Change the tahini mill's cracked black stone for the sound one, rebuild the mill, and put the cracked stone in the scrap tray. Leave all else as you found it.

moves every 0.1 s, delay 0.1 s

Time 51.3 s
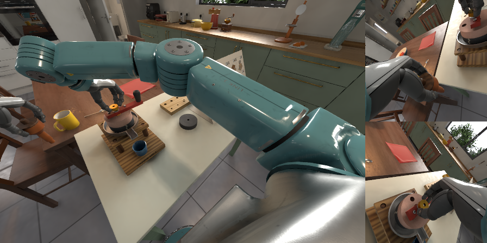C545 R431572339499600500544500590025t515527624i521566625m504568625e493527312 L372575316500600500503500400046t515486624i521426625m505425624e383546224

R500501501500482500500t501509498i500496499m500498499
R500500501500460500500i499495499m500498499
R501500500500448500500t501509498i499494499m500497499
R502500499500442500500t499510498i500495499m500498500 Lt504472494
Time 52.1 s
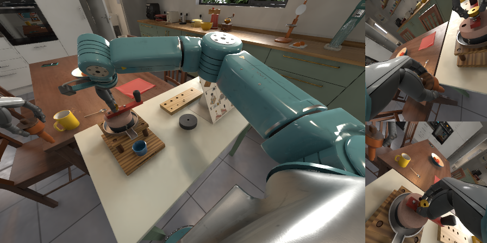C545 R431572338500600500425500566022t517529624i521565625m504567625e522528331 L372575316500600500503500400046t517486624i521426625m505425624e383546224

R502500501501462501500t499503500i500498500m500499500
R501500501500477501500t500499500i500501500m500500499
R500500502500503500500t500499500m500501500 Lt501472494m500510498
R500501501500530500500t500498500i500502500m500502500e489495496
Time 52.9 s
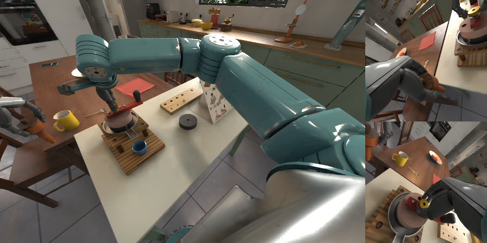C545 R431572339499600500462500593031t517524625i521570625m504570625e513527327 L371575316500600500503500400046t517486624i521426625m504425625e383546224

R499500501500559500500t498504500i500496500m500496500
R500500500501553500500t498506499i500497500m500499500
R500500500501542500500t498503500i500499500
R500500500500528500500i499500500m500501500
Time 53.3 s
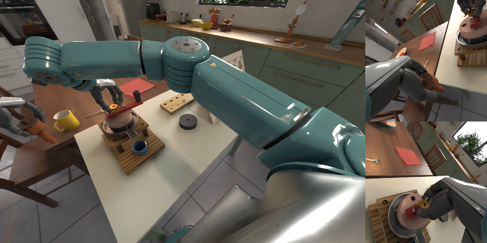C545 R431572339499600501541500591028t514526625i521568625m504569625e495527314 L372575316500600500503500400046t517486624i521426625m504425625e383546224

R500500500500507500500t501505499i500497499m500499500 Lt500472494
R500500500500479500500t501510498i500494499m500497500
R500500500500459500500
R501500500500447500500t501510497i500495499
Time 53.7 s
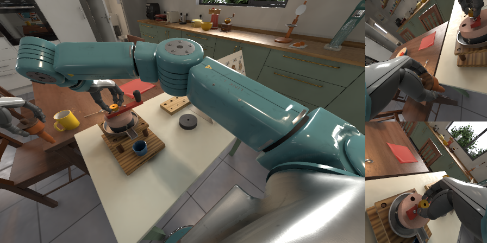C545 R430572339499600500508500600023t516528624i521565625m504567625e499526318 L372575316500600500502500400046t515486624i521426625m504425625e383546224

R501500499500441500500m501498499
R502500499500439500500t499510497
R502500500500439500500t498509498
R502499500500443500500
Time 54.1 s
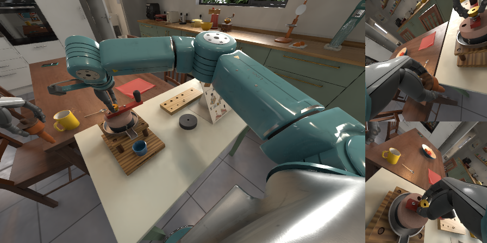C545 R431572338500600500430500571023t517528624i522565625m505567625e519527330 L371575316500600500503500400046t515486624i521426625m504425625e383546224

R502499500500450500500t498507498i499497499
R501499501500464501500t499503500i500499500m500499500
R501499501500479501500t500499500i501500500m499500500
R500500501500507500500t500499500i500501500m500501500e498505500
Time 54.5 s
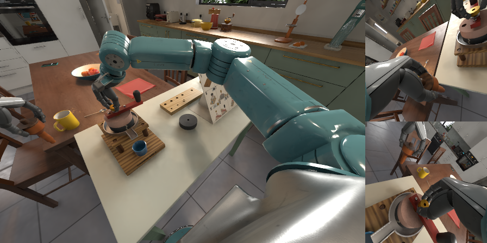C545 R431572338500600500406500535024t517528624i522566625m504568625e526531333 L371575316500600500503500400046t515486624i521426625m504425625e383546224

R499500501500535500500t500498500i500502500m500502500
R498500500500552500500t500498500i499502500m500503500
R499499501500558501500t500498500i500502500m500502500
R499500501500560501500
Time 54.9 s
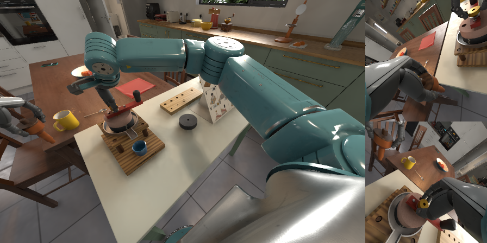C545 R431572339499600500456500590030t517525624i521569625m504570625e517528329 L372575316500600500503500400046t515486624i521426625m504425625e383546224

R499500502500561500500t498500500i499500500
R499500501500558500500i500497500m500496500
R500500500501551499500e455498464
R501500500501539499500i500497500m500496500
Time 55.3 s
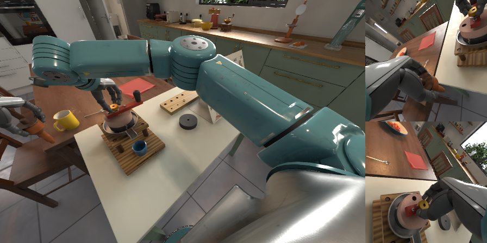C545 R431572339500600500533500594028t515524625i521567625m504567625e498527316 L372575316500600500503500400046t515486624i521426625m504425625e383546224

R500499500501526500500t500505499i500499500m500501500
R500500500500514500500t501510498i499496499m500500499
Rt501512497i500494498m500499499
R500500500500501500500t501509498i500496499m500499500
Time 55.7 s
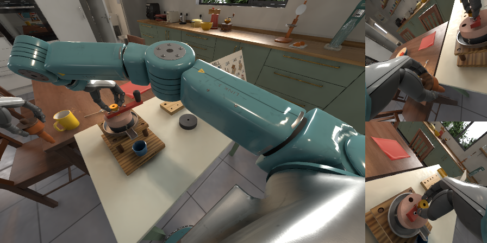C545 R431572339500600500550500587024t515527624i521565625m504567624e491527309 L372575316500600500503500400046t515486624i521426625m504425625e383546224

Ri500496499m500499500
Rt501509498i499495499
R500500501500495500500m500498500
R500500501500478500500
R500500500500461500500t501510498
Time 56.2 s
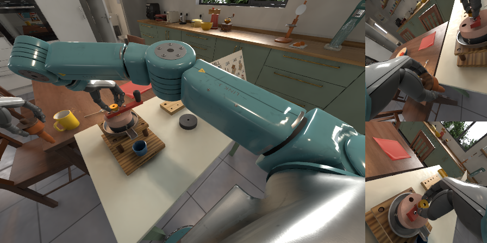C545 R430572339500600501538500592023t515527624i521565625m504567625e494526313 L372575316500600500503500400046t515486624i521426625m504425625e384546224

R501500500500450500500m500498499
R501500499500443500500
R501500499500439500500
R501500499499438500500
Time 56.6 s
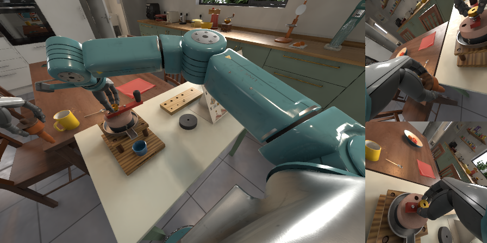C545 R430572339500600501462499592023t516528624i521565625m504566625e513525327 L372575316500600500503500400046t515486624i521426625m504425625e383546224

R502500499500442500500
R502500499500448500500t499509498
R501500500500460501500t499504499i500497499m500499500
R500500501500473501500t500499500i500499500m500499500
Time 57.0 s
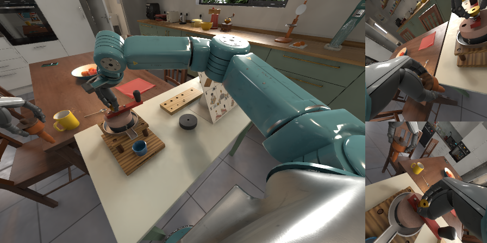C545 R431572338500600501410500543023t516528624i521566625m504567625e526529333 L372575316500600500503500400046t515486624i521426625m504425625e383546224

R500500501500498500500t500498500i500501500m500501500
R500501500499526500500t500498500i500501500m500502500e491497497
R499501500500545500500t499498500i500502500m500503500
R499500501500555500500t500497500i500502500m500503500
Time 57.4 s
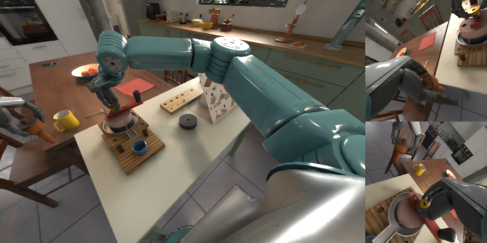C545 R431572338500600500424500565028t516525624i521568625m504569625e523529331 L372575316500600500503500400046t515486624i521426625m504425625e383546224

R499499501500560500500i500502500m500501500 Lt503472494
R498499501500561501500t500498500i500502500m500501500
R499499501501559500500t499504500i500497500m500497500
R500500501501554500500i500496500m500496500
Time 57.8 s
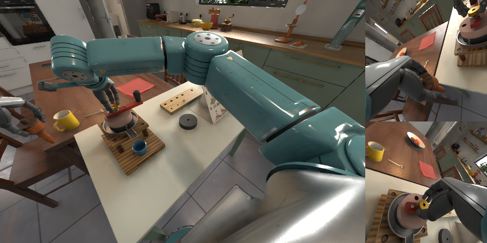C545 R430572339499600500500500600031t516524624i521569625m504570625e504525321 L372575316500600500503500400046t516486624i521426625m504425625e383546224

R500500500500545500500t499502500i500499500m500499501
R501501500500532500500t500503499i500499499m500501500
R501501500500513499500t501507499i500497499m500501500
R500500500500485499500t501509498i500495499m500499499
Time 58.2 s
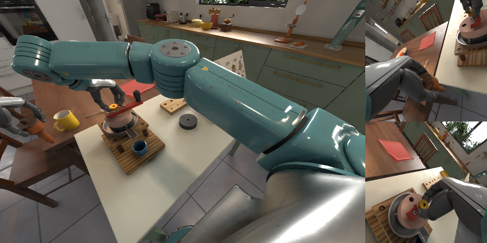C545 R431572339500600500543500590026t515527624i521566625m504568625e493527311 L372575316500600500503500400046t516486624i521426625m504425625e384546224

R499499500500462500500i500496499
R501500500500449500500t501509498i500494499m500497499
R502500499500442500500t499509498
R502500499500439500500
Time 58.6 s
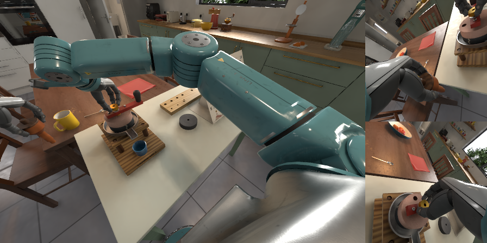C545 R430572339500600500481500598022t518528624i521564625m504567624e508525324 L372575316500600500502500400046t516486624i521426625m504425625e384546224

R502500499500438500500
R503500500500442500500t497508498
R503500500500448500500t497507498i500496499
R502500501500461501500t499503499i500498499m500499500
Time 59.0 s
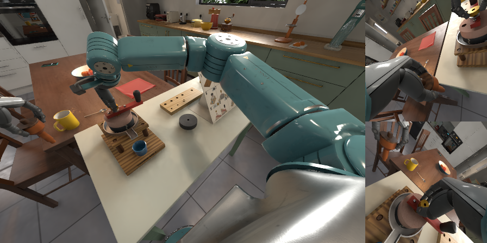C545 R431572338500600500415500553022t517529624i521565625m504567624e524529332 L372575316500600500503500400046t516486624i521426625m504425625e383546224

R501500502500475501500t500499500i499500500m500500499
R501500502500501500500t500499500i500501500m500501500e501507501
R500500501500530500500t499498500i500502500m500502500e491500497 Lt501472494
R499500501500549500500t499498500i500502500m500503500
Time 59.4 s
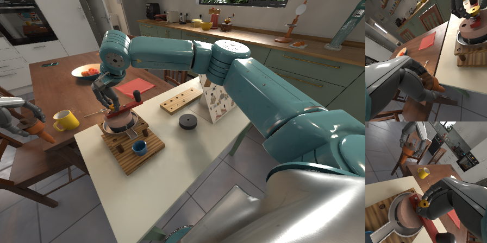C545 R431572338500600500420500560026t518526624i521567625m504568624e524531332 L372575316500600500503500400046t516486624i521426625m504425625e383546224

R499499501500557500500t500497500i500502500m500503500
R499499501500560501500m500501500
R499499501501561501500
R499500501500559500500t497503500i500497500m500497501
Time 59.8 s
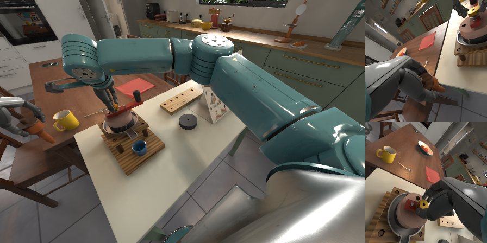C545 R431572339499600500494500600031t518524624i521569625m504570624e508527324 L372575316500600500503500400046t516486624i521426625m504425625e383546224

R500500500500553499500t497500500e454498464
R500501499500542499500m500496501
R500500500501528500500t500502500i500499500m500501500
R500501500500507500500t501508499i500497499m500499499
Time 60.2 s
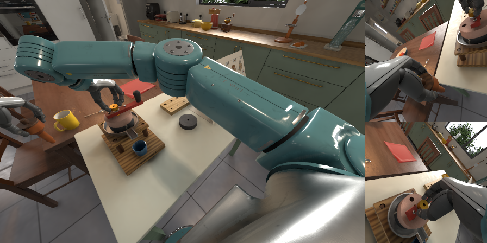C545 R431572339500600500546500589027t515525624i521566625m504567625e492527311 L372575316500600500503500400046t516486624i521426625m504425625e384546224

R500500500500479500500t501510498i500495499
R500499500500459500500t500505499i500497499m500499500
R501500499500447500500t500505499i499497499
R501500499500441500500t498506499i499497499
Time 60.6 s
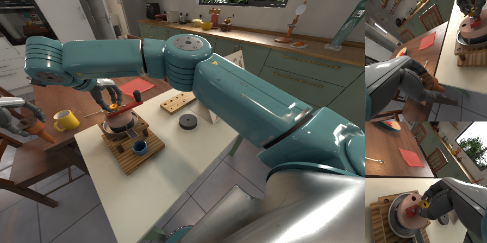C545 R430572339500600500487500599024t517527624i521565625m504567625e504525321 L372575316500600500502500400046t516486624i521426625m504425625e383546224

R502500499500439500500t498507498i500496499m501498499
R502500499500439500500t498508498
R502500499500443500500i500495499
R502499500500450501500t498506498i500496499
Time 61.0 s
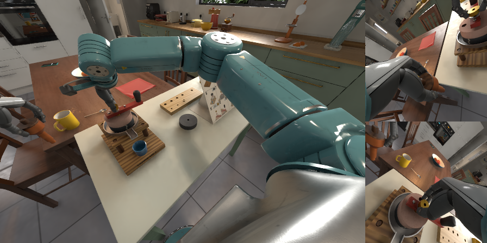C545 R431572338500600501423500564023t517528624i521565625m504567625e522528331 L371575316500600500503500400046t516486624i521426625m504425625e383546224

R502499501500464501500t499502500i500498500m500499500
R501499501500479501500t500499500i500501500m499500500
R500500501500506500500t500498500m500501500
R500500501499533500500t500498500i500502500m500502500
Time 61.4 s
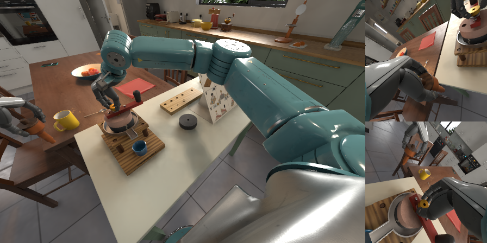C545 R431572338500600500409500541026t517526624i522566625m504567625e526530333 L371575316500600500503500400046t516486624i521426625m504425625e383546224

R499500500500550500500t500498500i500502500m500503500
R499500501500557500500
R499499501500560501500
R499499501501561501500t499499500i500502500
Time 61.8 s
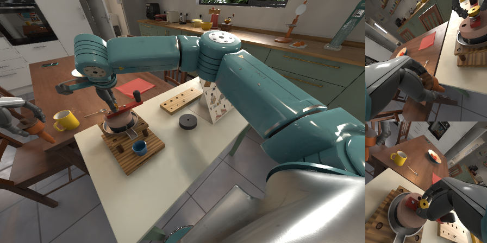C545 R431572339499600500464500593030t517524624i522568625m504570625e513525327 L371575316500600500503500400046t516486624i521426625m504425625e383546224

R499500501501558500500t498504500i499497500m500496500
R499500500500552500500
R500500500500541500500t499500500i500497500
R501500500500527499500t501503500i500500499m500502500
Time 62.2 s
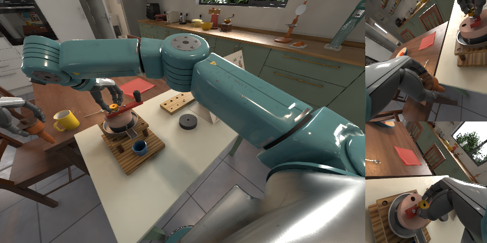C545 R430572339499600500537500593026t515526624i521566625m504567625e495526313 L372575316500600500503500400046t516486624i521426625m504425625e384546224

R501501500500504499500t501506498i500498499m500501499
R500501500500476500500t501510498i500496499m500500499e522499521
R500500500500457500500t501505499i500498500
R501500500500447500500t500505499i500497499
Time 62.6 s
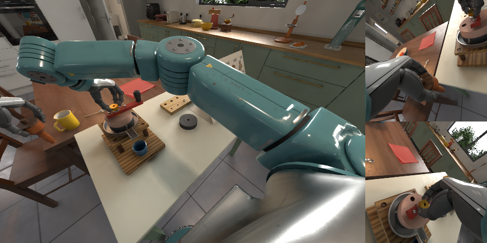C545 R430572339500600500516500599024t516527624i521566625m504568624e500526318 L372575316500600500503500400046t516486624i521426625m504425625e383546224

R501500499500441500500
R502500499500438500500t498507498i500496499
R503500499500439500500t497507498
R502499500500444500500t497507498i500496499m500498500
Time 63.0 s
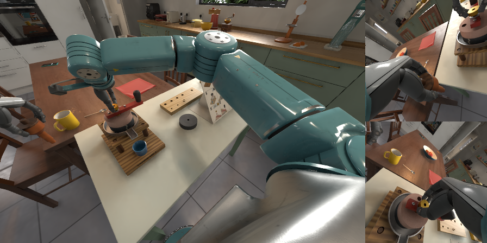C545 R430572338500600500436500576023t517529624i521565624m504568624e519527330 L372575316500600500502500400046t516486624i521426625m504425625e383546224

R502499501500452500500t498505499i500496499m500498500
R502499501500465501500t500501500i500499500m500499500
R501499501500481501500t500499500i500501500m500501500
R500500502500510500500t500498500i500501500m500502500e497502499
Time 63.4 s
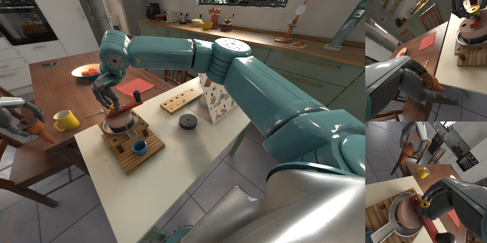C545 R431572338500600501406500535024t518528624i522566625m504568624e526531333 L372575316500600500503500400046t516486624i521426625m504425625e383546224

R500500501500537500500t499498500i500502500m500503500
R499500501500553501500m500501500
R498500501500558501500
R498499501500560501500
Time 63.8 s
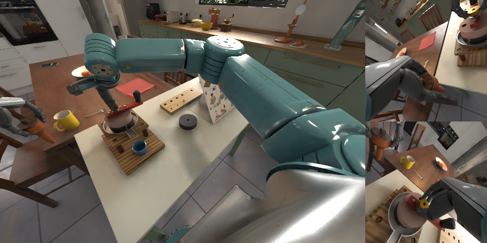C545 R430572339500600500458500591028t517525624i522568625m504569624e516527329 L371575316500600500503500400046t516486624i521426625m504425625e383546224

R499499501500561500500t498499501i499501501m500501501
R500499501500557500500i499498501m500497501
R500500501500551500500
R500500500500538500500t500505499i500497499m500499500
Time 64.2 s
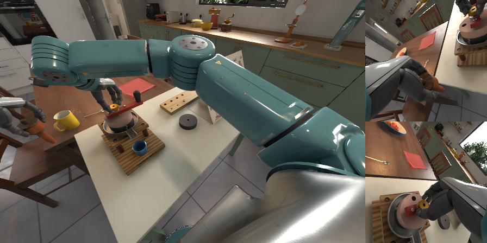C545 R431572340499600500528500596028t515524625i521567626m504568625e497527316 L371575316500600500503500400046t516486624i521426625m504425625e383546224

R500500499500524500500t500511498i500495498m500498499
R501500500501513500500t501514497i500493498m500497499
hold
hold
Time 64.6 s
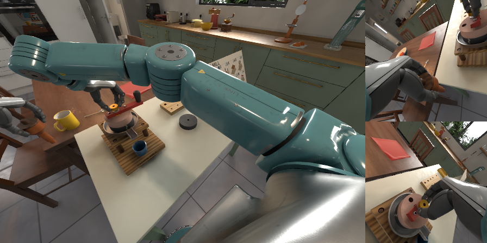C545 R431572339499600501550500587023t515527624i521565625m504566625e491528310 L371575316500600500503500400046t516486624i521426625m504425625e384546224

hold
R500500500500480499500
R500500500500460499500t501510497e534496533
R501500500499448500500
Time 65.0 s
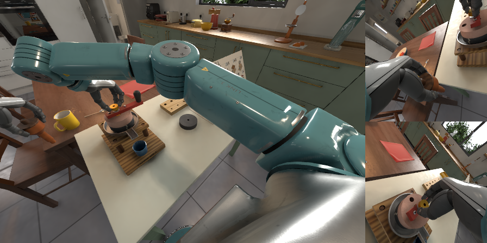C545 R430572339500600501516499599023t516528624i521565625m504566625e497527316 L372575316500600500502500400046t516486624i521426625m504425625e383546224

R501500500499443500500t499508498i500495499
R501500499500440500500t499510498
R502500499500438500500i500495499
R502500499500441500500i499494498
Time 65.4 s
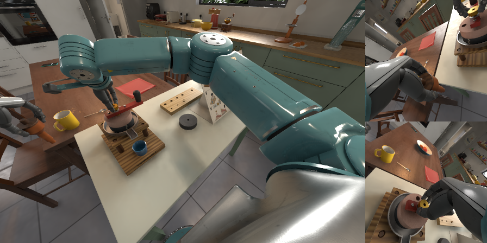C545 R431572339500600500444500583023t517528624i522565625m504566625e517527329 L372575316500600500503500400046t516486624i521426625m504425625e383546224

R502500500500447500500i499494498
R501500500500458501500t499504499i500497499m500499499
R501500501500471501500t500499500i501500500m500499500
R500500501500495501500t500499500i500501500m500501500e501506501
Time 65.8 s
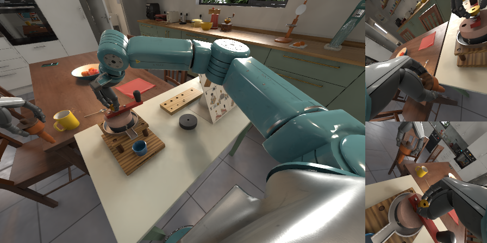C545 R431572338500600501407500536024t517527624i522566625m504566625e526531333 L372575316500600500503500400046t516486624i521426625m504425625e383546224

R500500501500525500500t500498500i500501500m500502500
R499500500500546500500t499498500i500502500m500503500e479492492
R499500501500556500500t500497500i500502500m500503500
R498500501500560501500i500503500
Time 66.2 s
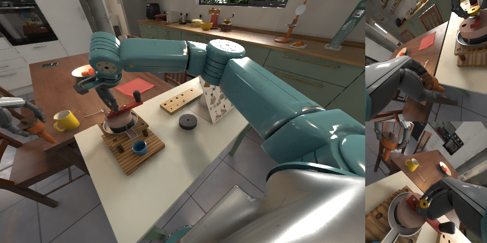C545 R431572339500600500448500586030t517524624i522569625m504569625e518530330 L371575316500600500503500400046t516486624i521426625m504425625e383546224

R499500501500561501500t499498500i500503500m500502500
R499499501500559500500t498504500i499497500m500496500
R500500500500554499500i499497500m500499500
R500500500501545499500t500508498i499495499m500498499e460497465
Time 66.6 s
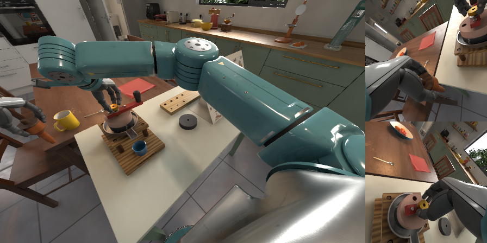C545 R430572339500600500527500596027t515526625i521567625m504568625e499528318 L371575316500600500503500400046t516486624i521426625m504425625e384546225

R501500500501531500500t501510497i500495498m500499499
hold
R500499501500485500500t501509498i500495499m500498500
R500499501500462500500
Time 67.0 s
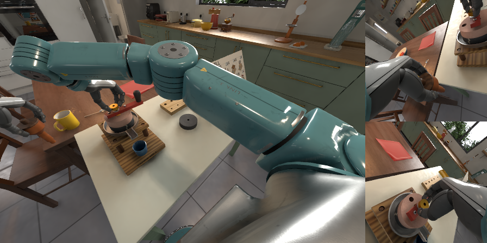C545 R430572339500600500530500595024t515528624i521565624m504567624e495527313 L372575316500600500503500400046t516486624i521426625m504425625e384546224

R501499500500448500500
R501499499500442500500
R502500499500439500500t499509498
R502500499500438500500
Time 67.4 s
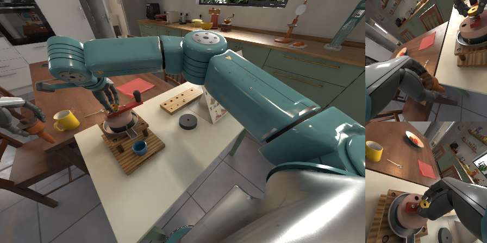C545 R430572339500600500460500592023t516528624i521565625m504567625e513525327 L372575316500600500502500400046t516486624i521426625m504425625e383546224

R502500499500442500500t499509498m501498499
R502499500500448500500
R501499500500460501500i500495499
R501499501500474501500m500497499
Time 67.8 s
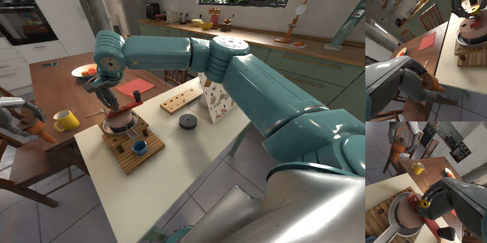C545 R431572338500600500408500539023t516528624i522565625m504567625e526530333 L371575316500600500503500400046t516486624i521426625m504425625e383546224

R501499501500486501500
hold
hold
Ri499495499
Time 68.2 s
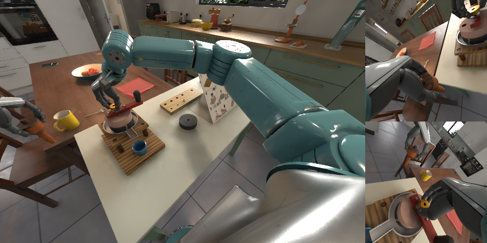C545 R431572338500600500405500531023t516528624i522565625m504567625e527531333 L371575316500600500503500400046t516486624i521426625m504425625e383546224

R500499500t499513497i499493498m500495499
R500497500501499500500i499492498
R500495501t500514496m500494498
R500494501i499491498
R500496500
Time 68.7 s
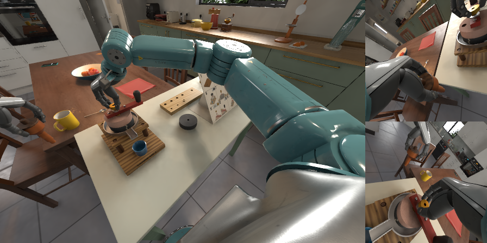C545 R431571338500600501405499531022t515529624i521565625m504567625e527530333 L372575316500600500503500400046t516486624i521426625m504425625e383546224

hold
hold
R500486500500501500500
R504474498500502500500
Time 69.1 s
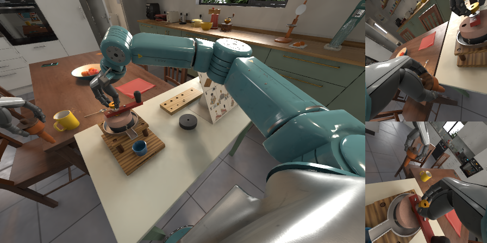C545 R431568338500600501405499531022t515529624i521565625m504567625e526529333 L372575316500600500503500400046t516486624i521426625m504425625e383546224

R519476491500503500500
R537487484499505500500
R549496481499507500500
R551503481500507500500
